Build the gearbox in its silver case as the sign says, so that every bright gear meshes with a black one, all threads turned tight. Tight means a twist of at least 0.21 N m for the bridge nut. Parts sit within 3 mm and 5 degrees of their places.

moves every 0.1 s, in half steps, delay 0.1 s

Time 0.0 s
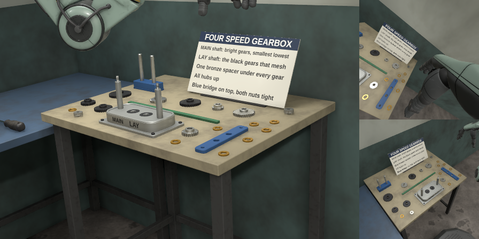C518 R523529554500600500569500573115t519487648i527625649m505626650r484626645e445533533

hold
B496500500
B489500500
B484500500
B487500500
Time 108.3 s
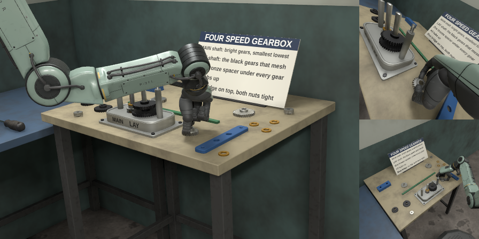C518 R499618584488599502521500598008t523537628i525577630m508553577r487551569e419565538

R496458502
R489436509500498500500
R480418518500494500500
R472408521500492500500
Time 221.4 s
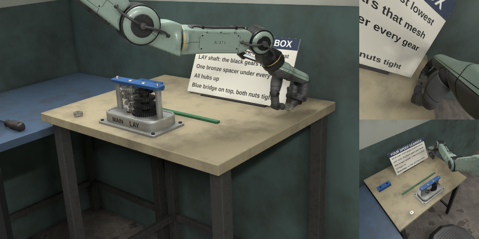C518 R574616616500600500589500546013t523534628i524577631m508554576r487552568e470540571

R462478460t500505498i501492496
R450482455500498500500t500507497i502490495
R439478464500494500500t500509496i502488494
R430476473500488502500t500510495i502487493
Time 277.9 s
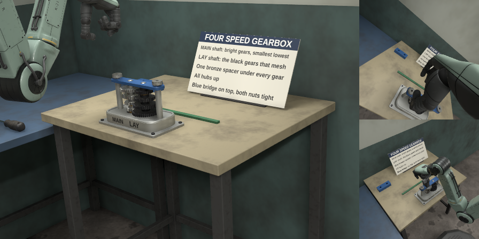C518 R438556627501600501568499574030t521522629i522590630m508553590r486549579e398568554

hold
hold
hold
hold
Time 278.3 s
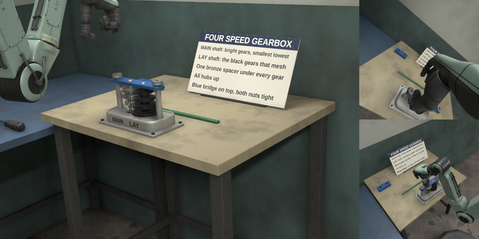C518 R438556627501600501568499574030t521522629i522590630m508553590r486549579e398568554

done
